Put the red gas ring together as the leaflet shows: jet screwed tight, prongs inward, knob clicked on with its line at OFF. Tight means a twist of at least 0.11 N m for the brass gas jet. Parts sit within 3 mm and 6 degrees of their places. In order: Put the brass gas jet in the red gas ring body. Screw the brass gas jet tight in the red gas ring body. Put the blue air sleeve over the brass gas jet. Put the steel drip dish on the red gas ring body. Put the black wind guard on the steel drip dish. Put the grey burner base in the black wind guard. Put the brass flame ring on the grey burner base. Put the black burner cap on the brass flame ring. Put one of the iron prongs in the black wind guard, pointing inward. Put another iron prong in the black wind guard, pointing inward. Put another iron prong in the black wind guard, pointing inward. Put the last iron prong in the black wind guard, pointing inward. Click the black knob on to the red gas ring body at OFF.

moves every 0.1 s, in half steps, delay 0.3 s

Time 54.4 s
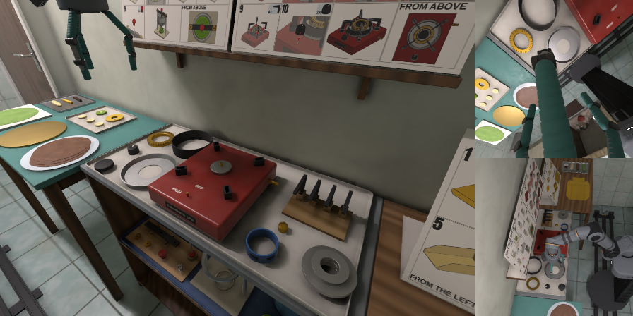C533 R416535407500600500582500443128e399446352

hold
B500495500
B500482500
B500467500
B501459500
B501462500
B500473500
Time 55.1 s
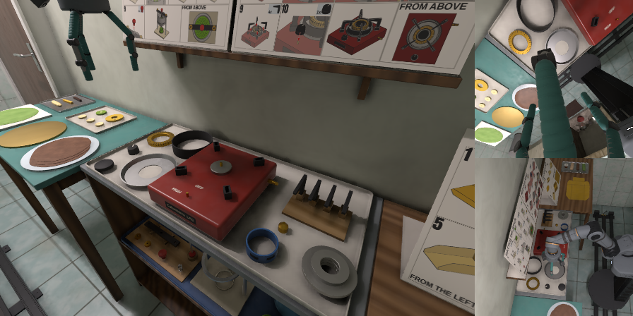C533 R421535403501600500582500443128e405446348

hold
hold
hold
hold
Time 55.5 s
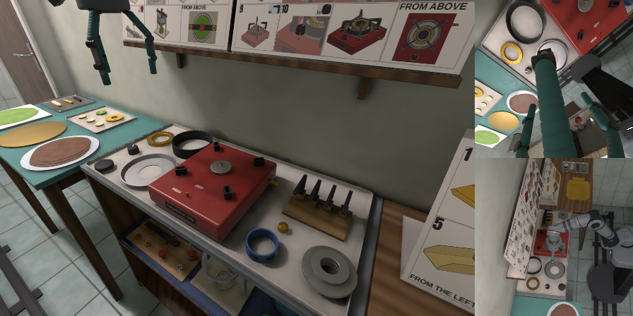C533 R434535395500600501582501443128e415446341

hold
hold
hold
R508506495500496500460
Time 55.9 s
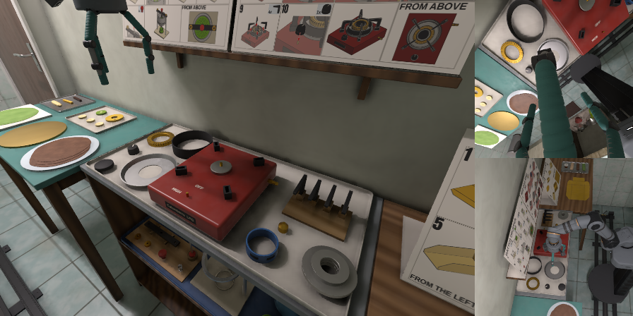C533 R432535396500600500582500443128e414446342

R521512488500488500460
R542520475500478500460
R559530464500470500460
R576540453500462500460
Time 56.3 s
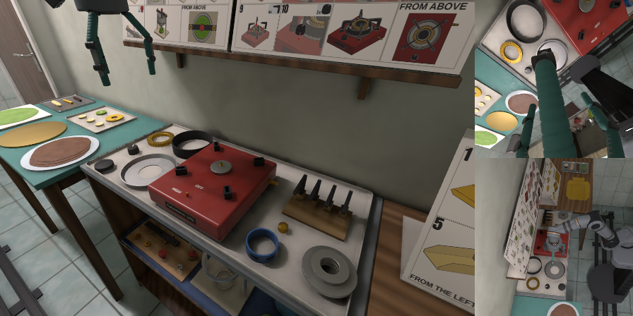C533 R434536395500600500585500447124e416446341

R588546446500454500460
R594548445500452500460
R592548445500452500460
R592550443500450500460
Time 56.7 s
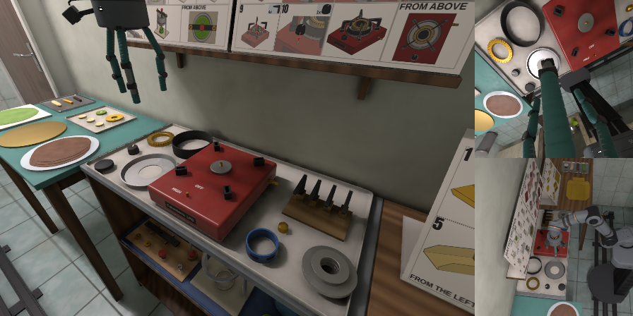C533 R450545385500600501596500474090e426445338

R592548443500450500467
R592548443500452500500
R592550445500452500500
R592550445500450498500
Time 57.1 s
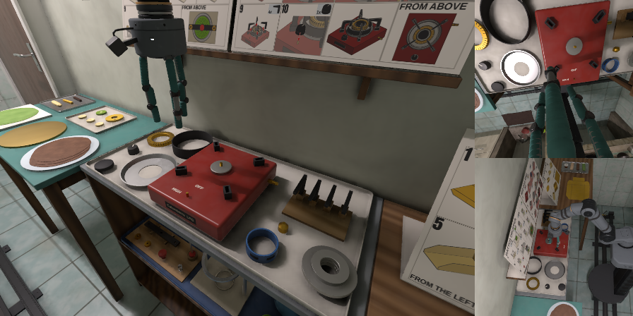C533 R471556373500600501599500511053e442448335

R592548445500450498500
R592548443500452498500
R594548443500452500500
R594550445500450498500
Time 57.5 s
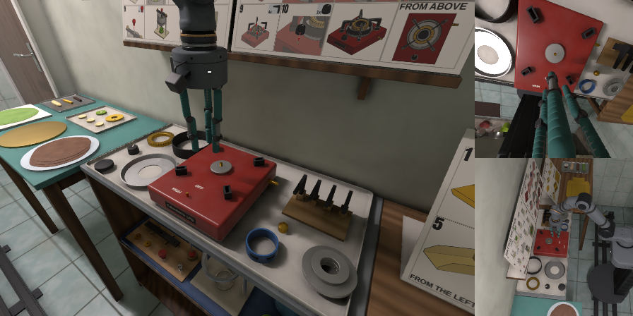C533 R492567361500600500588500547039e459454331

R592552445500450498500
R588554446500452498500
R584560448502454498500
R569562459502460498500
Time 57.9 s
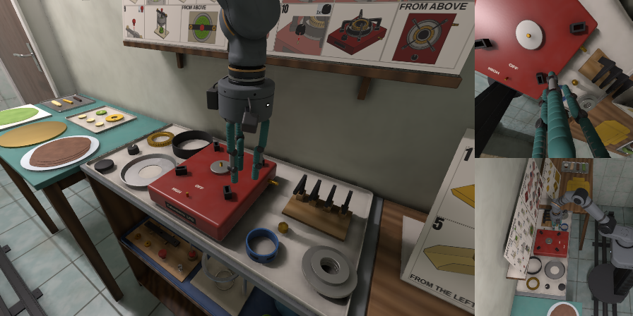C533 R512578348499600500564501577039e477464325

R552558470500468498500
R533542482500480498500
R519524491500488498500
R508510497
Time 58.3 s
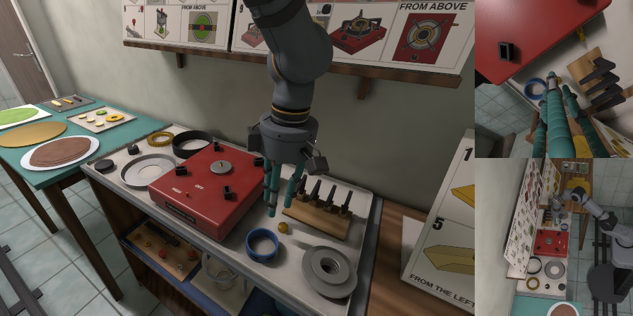C533 R528592338499600500538501592039e491478319

hold
R500500500
hold
R500502500
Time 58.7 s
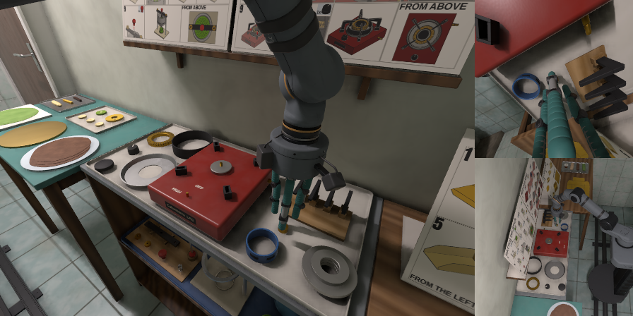C533 R531595337500600500533501594039e493481318

R502508500
R504518500
R504530500502500500500
R502536502
R500532500
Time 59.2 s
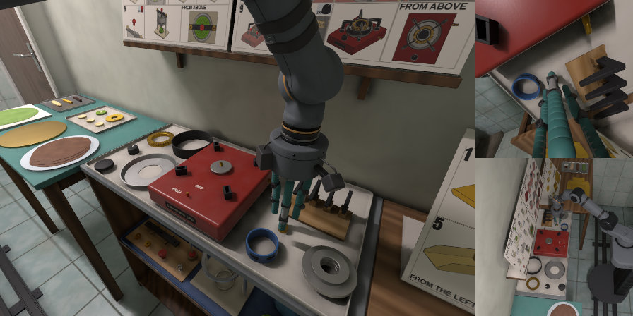C533 R531596337500600500533500594039e493483318

R500522502500500498462
R500510500
R498504500
hold
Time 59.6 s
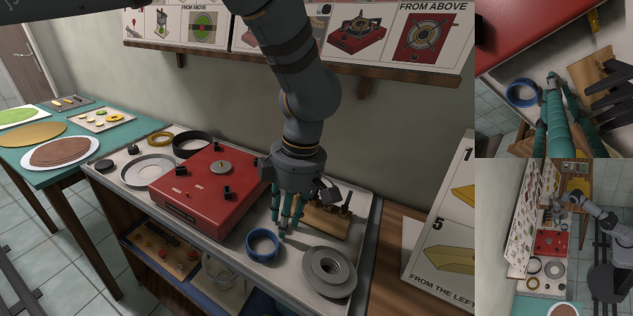C533 R531603337500600500533500594039e495488319

R500500500
hold
hold
hold
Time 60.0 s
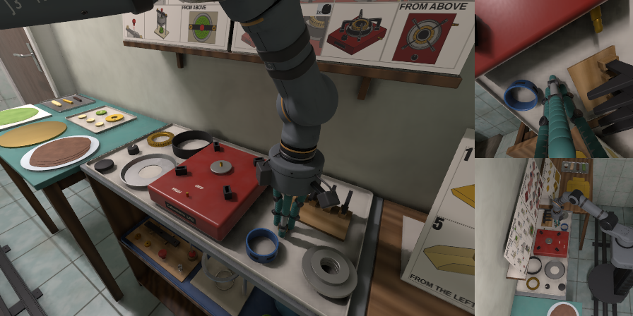C533 R531604337500600500533500594022e495488319

R500498500
R500486500
R498472502500498500500
R485452517500494500500
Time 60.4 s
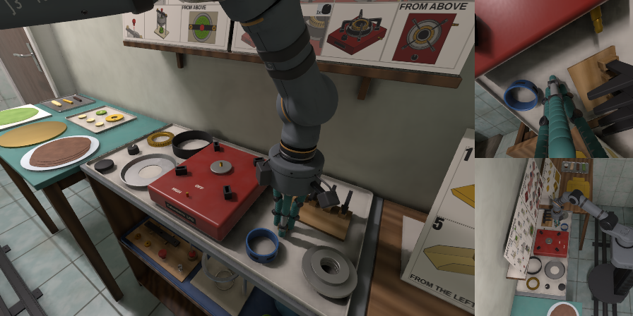C533 R531604337500600500533500594021e495488319

R468434532500488502500
R450422548498482502500
R439420562498476500500
R428434573498472500500
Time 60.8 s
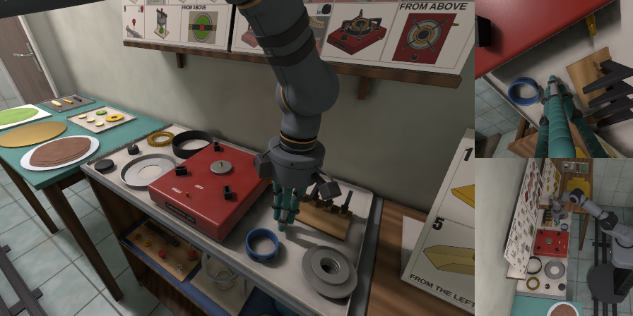C533 R529596340501600501530499595021e491479320

R422454578500470502500
R418476584500468502500
R415494586500466502500
R422500580500470502500
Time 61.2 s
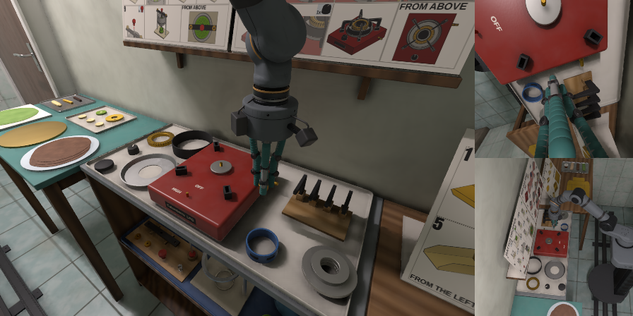C533 R515581354501600500511500599021e477467328

R437500566500476500500
R459504543500482500500
R478510522
R491510509502496502500
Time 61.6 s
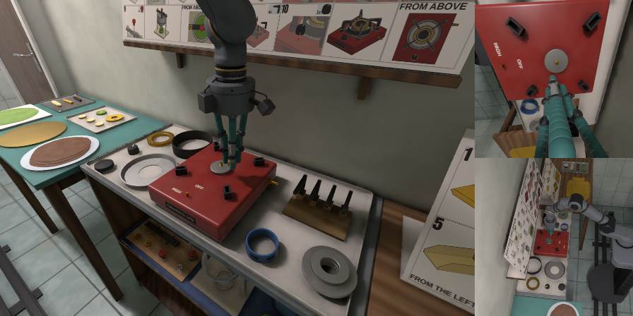C533 R497579372500600500488500599021e466467339

R500506504
hold
R500500500
hold
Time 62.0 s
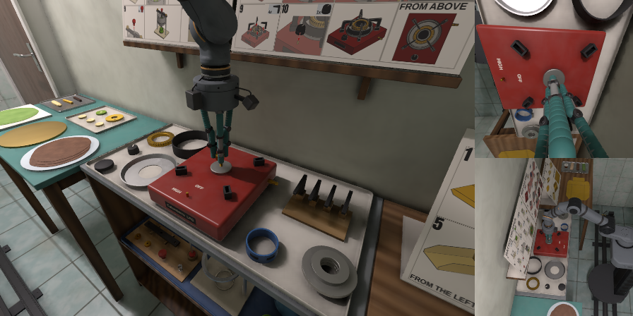C533 R493581376500600500481500598021e465468342

hold
R502506498500480500500
R506512498500460500500
R504514500500452500500
R502514500500454500500
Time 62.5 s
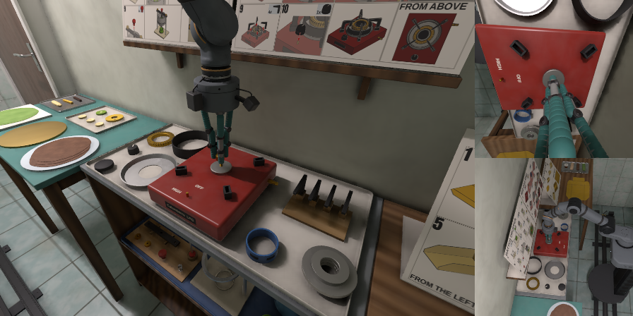C533 R493581376500600500479500598021e465469342

R500512500500472500500
R500512500500500500500
R502510500500550498500
R502504500500594498500
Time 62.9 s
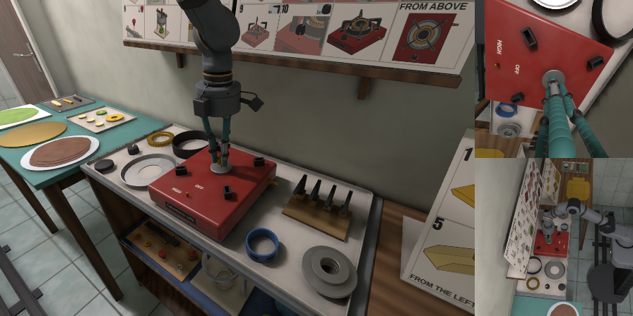C533 R493584376500600500448500585021e467471342

R502500500500612500500
R502500500500618500500
R502500500500618500500
R502500500500618500500
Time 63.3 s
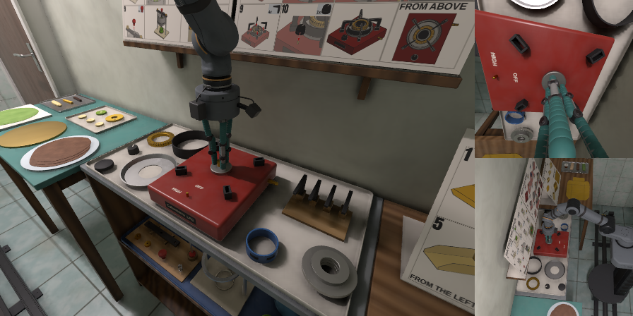C533 R493585376500600500492500600021e466471343

R502500500500616498500e487500509
R502500500500616498500
R502500500500618498500
R502500500500616500500
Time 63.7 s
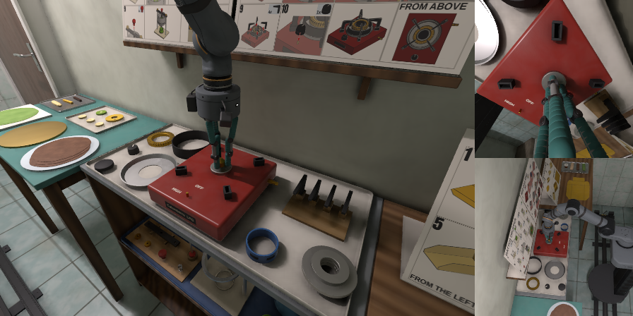C533 R493585376500600500573500568021e465471345

R502500500500618500500
R502500500500616498500
R502500500500616498500
R502500500500618498500
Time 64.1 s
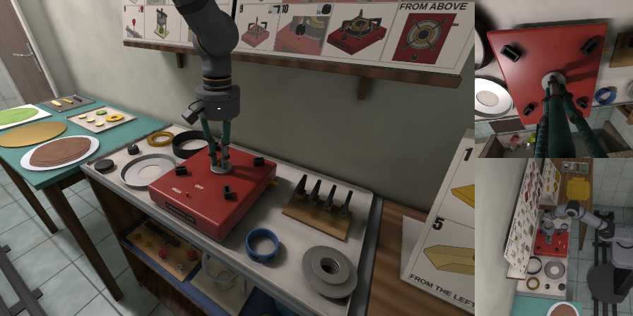C533 R493585376500600500599500485021e463472346

R502500500500616498500
R504500500500616498500
R504500500500618498500
R504500500500616498500
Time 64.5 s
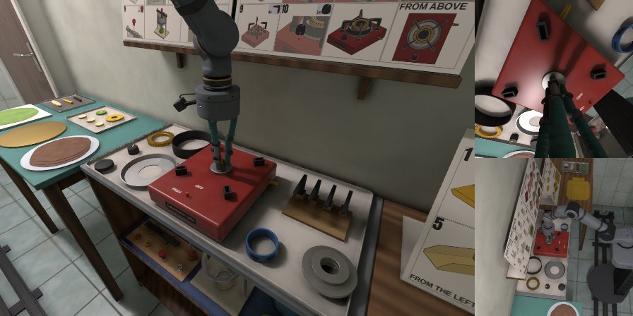C533 R493586376500600500550500413021e461473346

R504500500500618498500
R504500500500618498500
R504500500498616498500
R504500500498616498500
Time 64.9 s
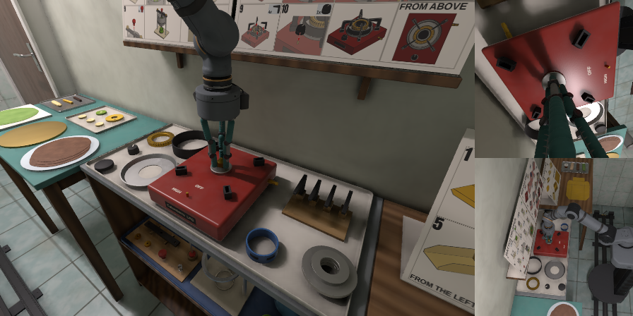C533 R493586376500600500463500407021e459474346

R504500498500616498500
R502500498500618498500
R502500498498618500500
R502500498498618500500e486516501
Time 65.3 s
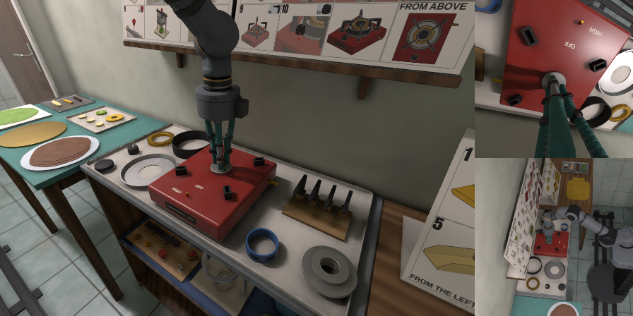C533 R493586376500600500405500470021e457475346

R502500498498618498500
R502500498498608500500
R502500498498566500500
R502500498498522500500
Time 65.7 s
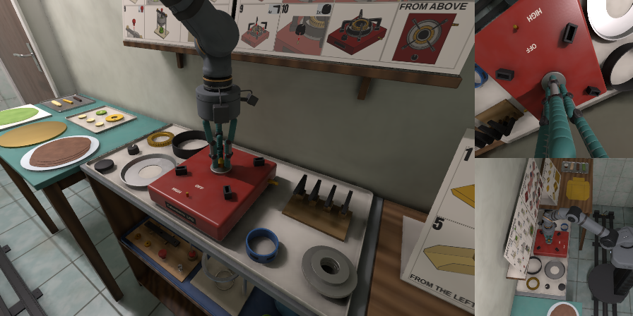C533 R493586376500600501418500557021e455478346

R502500498500504500500
hold
hold
R502500498498498500515
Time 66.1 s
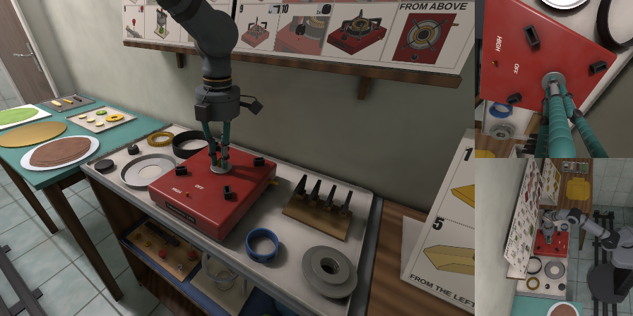C533 R493586376500600501448500585021e454479346

R502500498498498500509
hold
hold
R496500502500490500500
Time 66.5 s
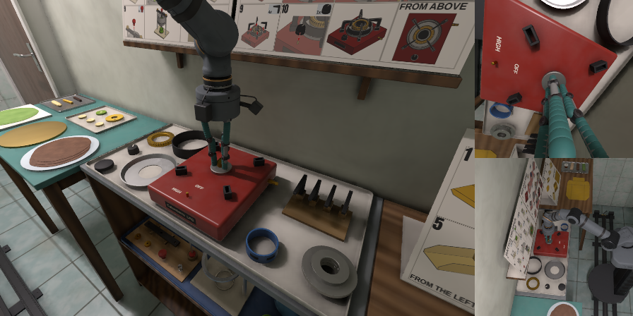C533 R494586376500600500448500585028e454479346

R498500502500450500500
R500500500500406500500
R500500500500386500500
R500500500500384502500
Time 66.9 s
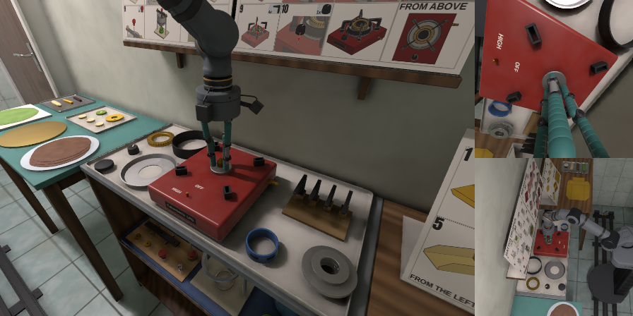C533 R494586376500600500434500575030e455479347

R500500502500384502500
R500500500500382500500
R500500500500382500500
R500498500500384502500
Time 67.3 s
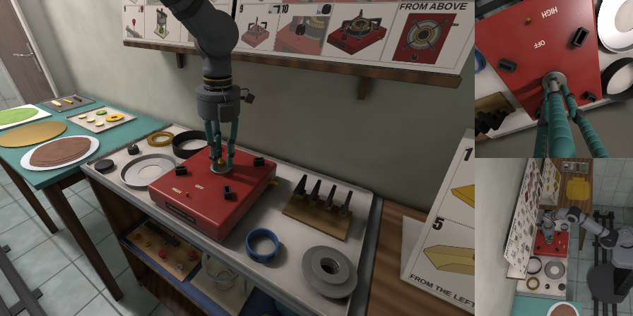C533 R494586376500600499400500498030e457477347

R500500500500384502500
R500500500502382502500
R500500500500384502500
R500500500500384500500
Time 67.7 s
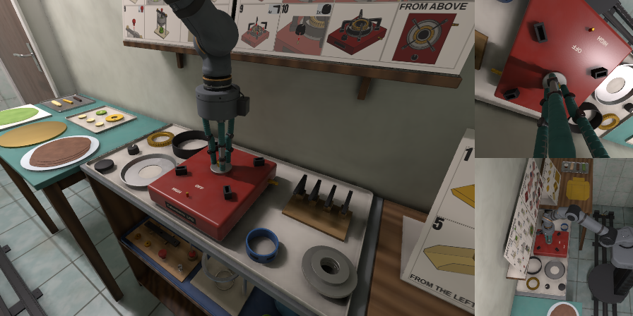C533 R494586376501600499440500420030e459474347

R500500500502384500500
R500498500500384502500
R500500500500382502500
R500500500500384500500
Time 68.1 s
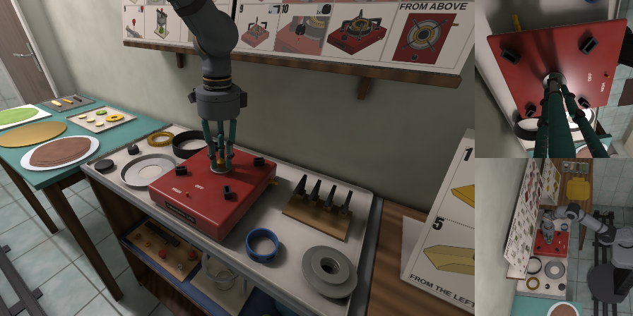C533 R494586376501600500525500403030e461473346

R500500500500384500500
R500498500500384502500
R500500500500384502500
R500500500500384500500
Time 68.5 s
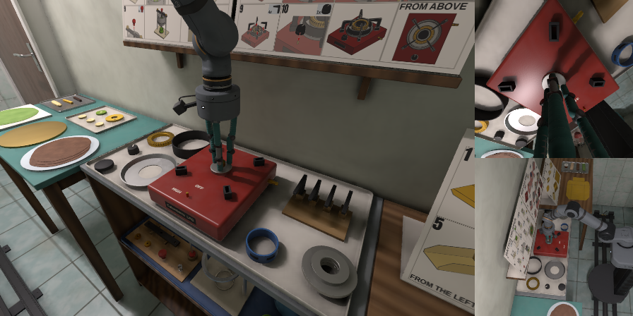C533 R494585376501600500591499459030e462471346

R500500500500384500500
R500500500500384502500
R500500500500384502500
R502500500500384500500
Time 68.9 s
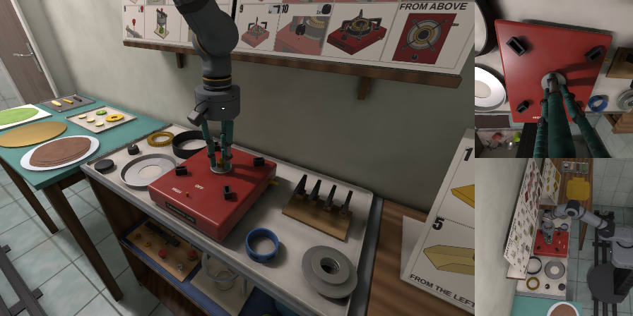C533 R494585376501600500589499546030e464471345

R500500500500384500500
R500500500500384500500
R500500500500382500500
R500500500500392500500
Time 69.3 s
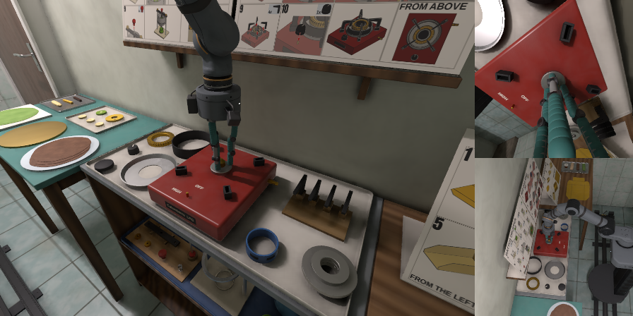C533 R494585376500600500520500598030e466471343

R500500500500434500500
hold
R500500500500498500500
hold
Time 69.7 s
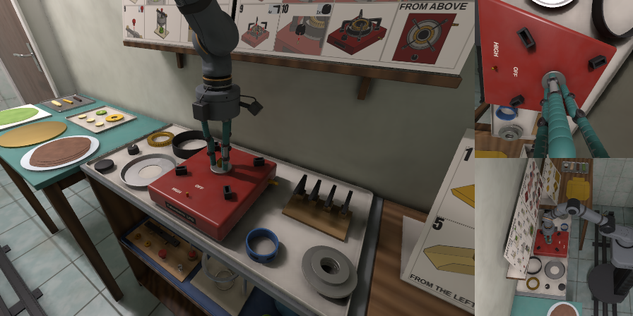C533 R494585376501600500449500586030e467471342

R500500500500500500470
hold
hold
hold
hold
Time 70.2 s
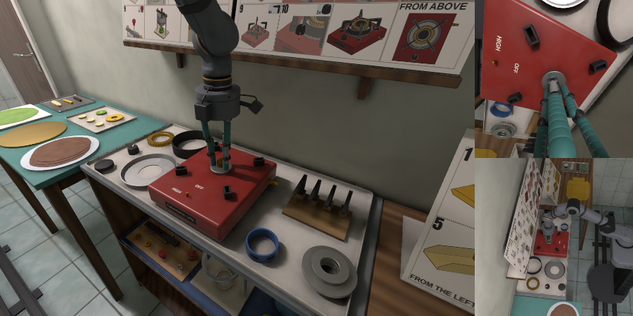C533 R494585376501600500448500585026e467471342

hold
R502500498500508500500
R502500498500550500500
R502500500500594500500
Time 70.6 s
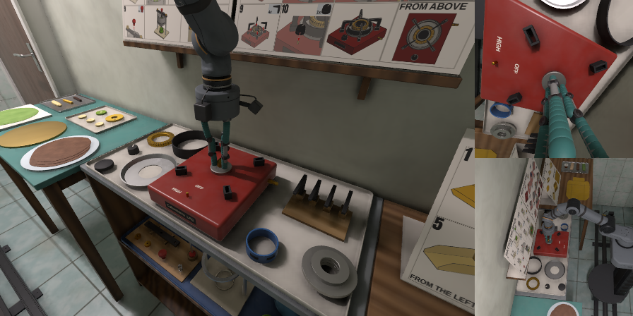C533 R493585376500600500448500585021e467471342

R502500500500614500500
R502500500500616500500
R502500500500616500500
R502500500500616500500
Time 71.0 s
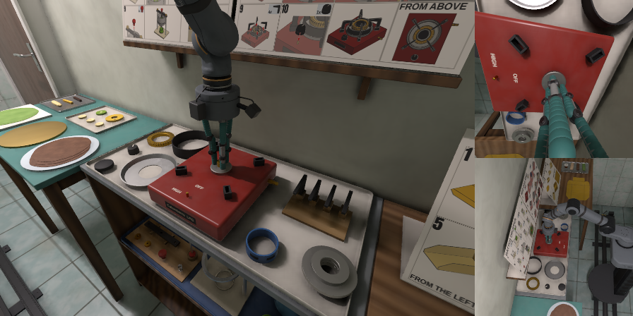C533 R493585376500600500494500600021e466471343

R502500500500616500500e487500509
R502500500500616498500
R502500500500616498500
R502500500500618500500
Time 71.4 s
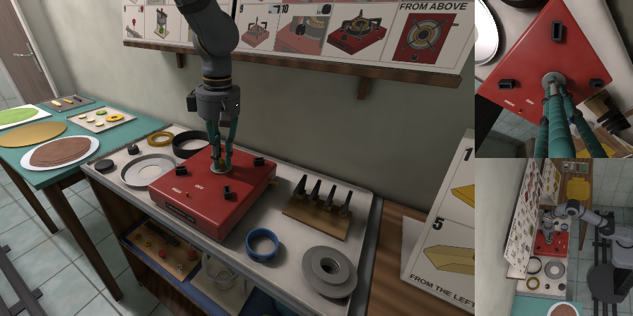C533 R493585376500600500574500567021e465471345

R502500500500616500500
R502500500500616498500
R502500500500618498500
R502500500500616498500
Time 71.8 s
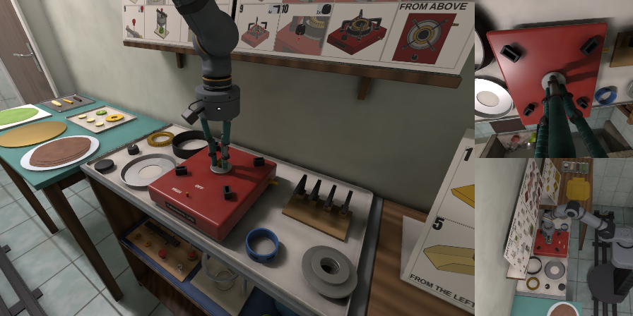C533 R493586376500600500599500484021e463472346

R502500500500616498500
R502500500500616498500
R504500500500618498500
R504500500500616498500
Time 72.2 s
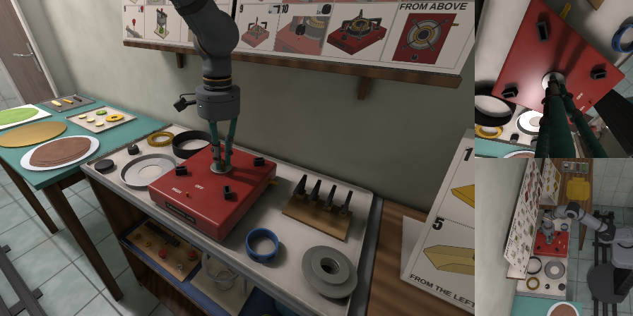C533 R493586376500600500550500413021e461473346

R504500500500616498500
R504500500498616498500
R504500500498618498500
R504500500498618498500
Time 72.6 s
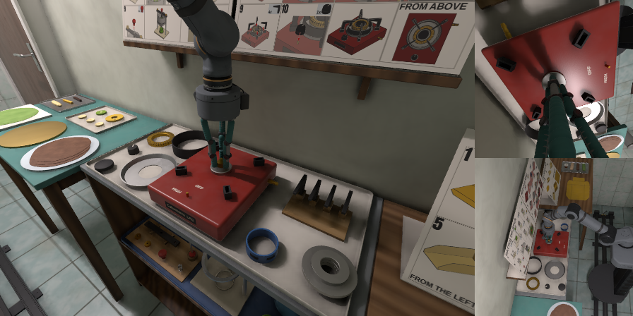C533 R493586376500600500463500407021e459474346

R502500498498616498500
R502500498498614498500
R502500498498616498500
R502500498498616498500
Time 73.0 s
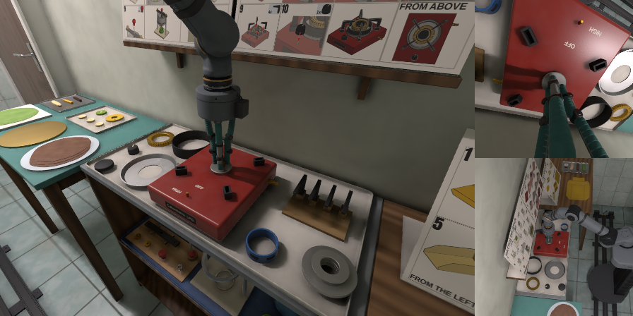C533 R493586376500600500404500471021e457476347

R502500498498616500500
R502500498498608500500
R502500498498568500500
hold
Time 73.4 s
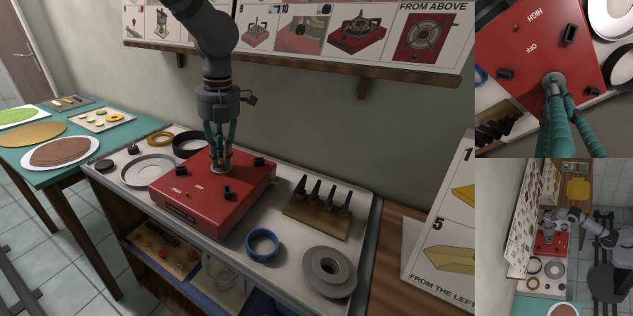C533 R493586376500600501417500556021e455478346

hold
R502500498498500500500
hold
hold
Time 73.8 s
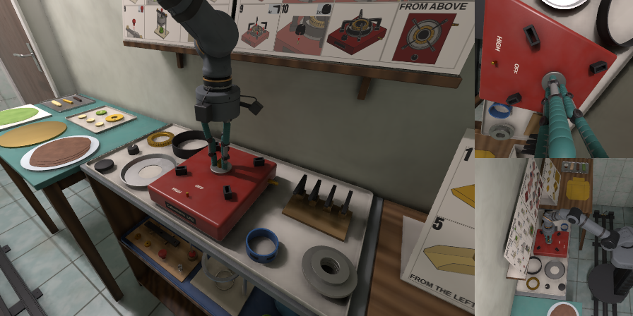C533 R493586376500600501447499585021e455479346

R502500498498498500515
R502500498498498500509
R500500500
hold
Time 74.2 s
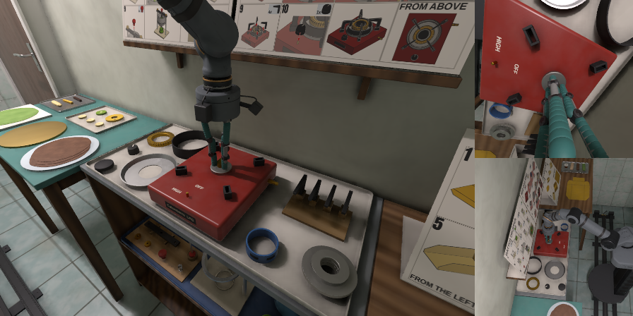C533 R493586376500600501448500585021e455479346

R498500502500492500500
R498500500500450500500
R500500500500406500500
R500500500500386500500
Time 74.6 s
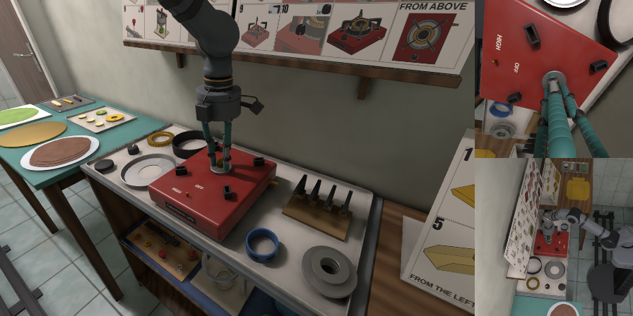C533 R494586376500600500446500584030e455479347

R500500500500382502500
R500500500500382502500
R500500500500384500500
R500500500500384500500
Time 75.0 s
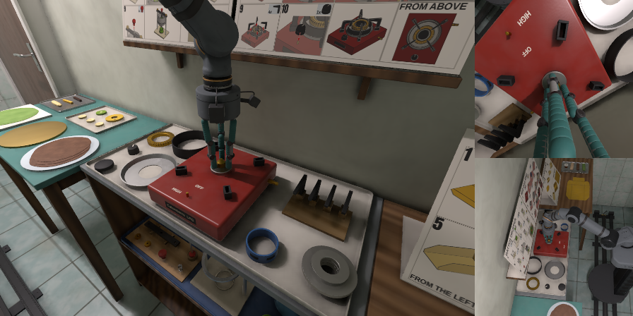C533 R494586376500600500405501530030e456477347

R500500500500384500500
R500500500500382502500
R500500500500384502500
R500500498500386502500
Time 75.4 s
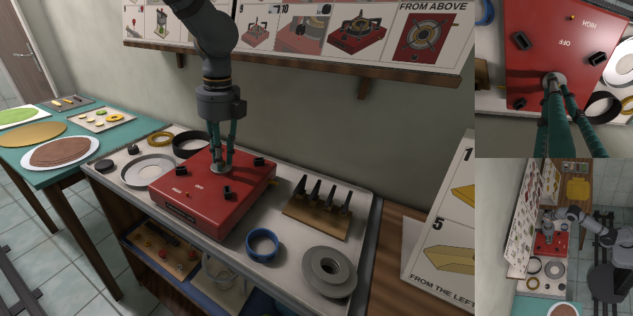C533 R494586376501600500417500444030e458475347

R500500498500384500500
R502498500502382500500
R500500500500384502500
R500500500500384502500
